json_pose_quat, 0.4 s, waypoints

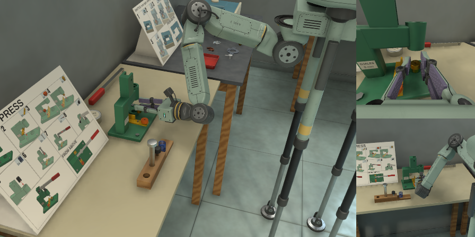R 706 269 65, 97 -18 -17, -18 -98 1, 23. Base. Camera 299 1324 788, 20 -80 -57, -96 -27 4
{"arm": {"position": [0.706, 0.269, 0.065], "rotation": [0.061, 0.763, -0.068, 0.640], "gripper": 0.023}, "base": [0.000, 0.000, 0.000]}

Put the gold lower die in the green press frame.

{"arm": {"position": [0.716, 0.268, 0.065], "gripper": 0.000}}
